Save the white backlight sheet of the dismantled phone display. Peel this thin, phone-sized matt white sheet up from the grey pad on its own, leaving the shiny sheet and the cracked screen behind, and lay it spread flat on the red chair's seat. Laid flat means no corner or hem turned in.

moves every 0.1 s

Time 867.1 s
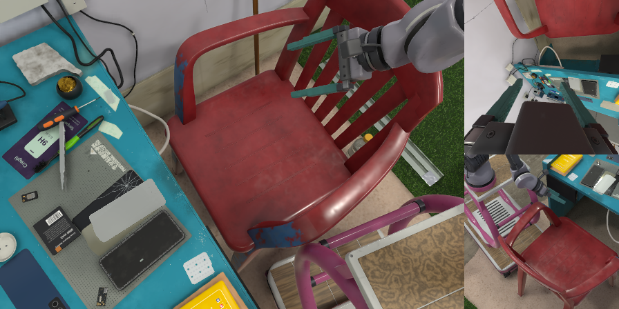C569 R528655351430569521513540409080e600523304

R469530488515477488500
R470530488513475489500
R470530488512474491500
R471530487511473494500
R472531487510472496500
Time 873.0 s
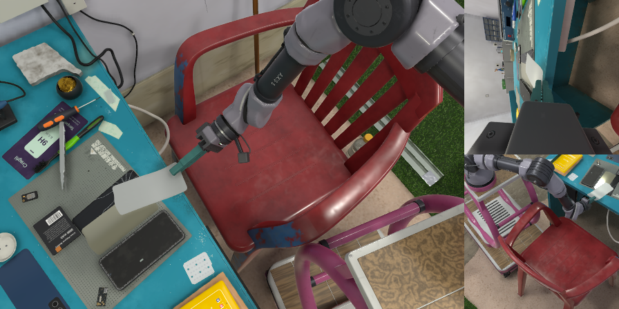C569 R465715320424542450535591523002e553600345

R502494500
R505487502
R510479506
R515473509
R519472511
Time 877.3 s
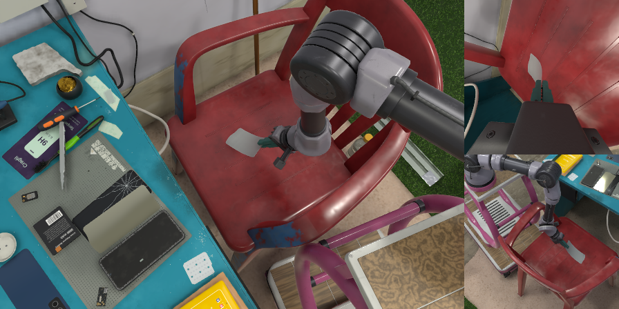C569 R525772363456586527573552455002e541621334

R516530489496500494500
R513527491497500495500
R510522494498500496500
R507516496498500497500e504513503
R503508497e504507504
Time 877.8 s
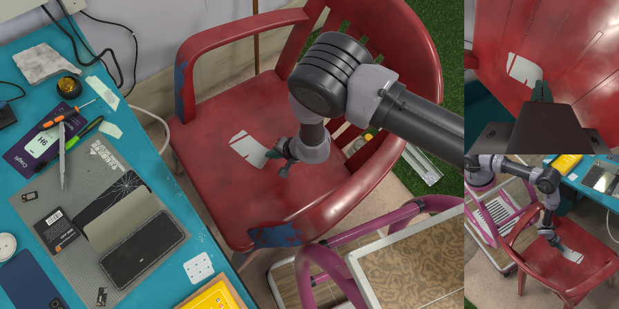C569 R531786359463590522577543453002e541632334

R501502499
R500499500
hold
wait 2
R501500499500501500518
R502501498500501500534
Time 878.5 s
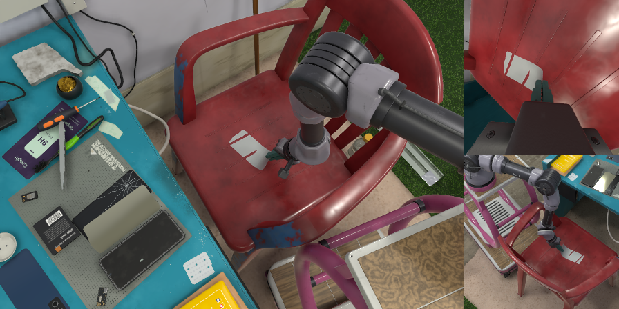C569 R531787358464591522577542452002e542633335

R503502498500500500500
R504501498500500500538
R505500497
R505499496
R505498496
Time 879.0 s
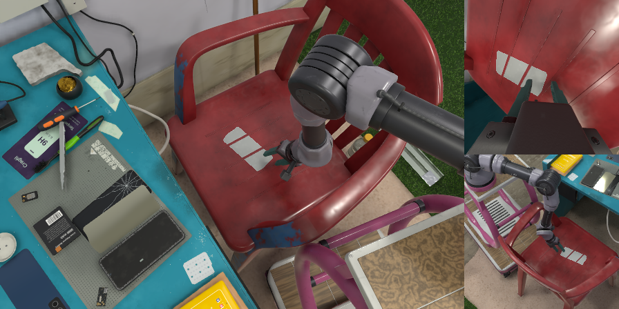C569 R533788357464591522577542452040e542634335

R505497496
R505493497
R504487498
R502476499
R500465499e499467501
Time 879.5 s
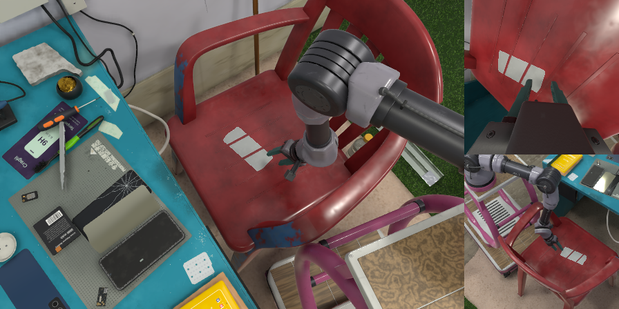C569 R536782356464591522577542452040e541629334

R499456499e501457501
R498451500e502451500
R498453501e504453499
R499459501e505459498
R499468500e505468498
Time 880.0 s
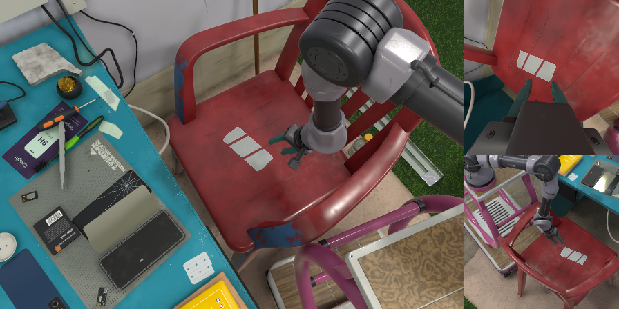C569 R535758356464591522577542452040e542605334

R499478500
R499489500
R500496500
hold
hold
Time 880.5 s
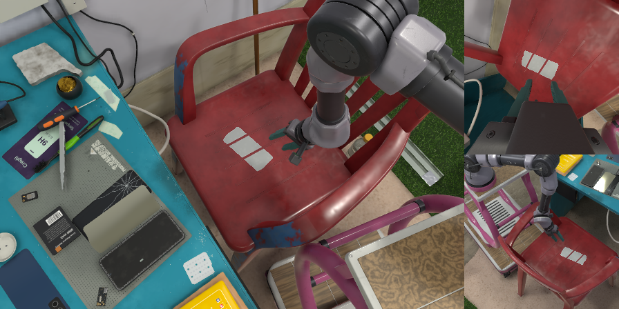C569 R534753357464591522577542452040e543599333

hold
hold
hold
hold
hold
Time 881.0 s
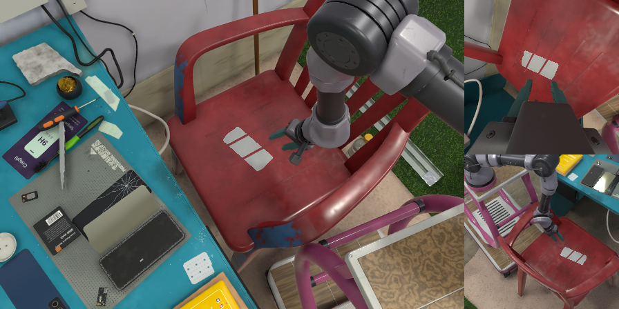C569 R534753357464591522577542452040e543599333

done
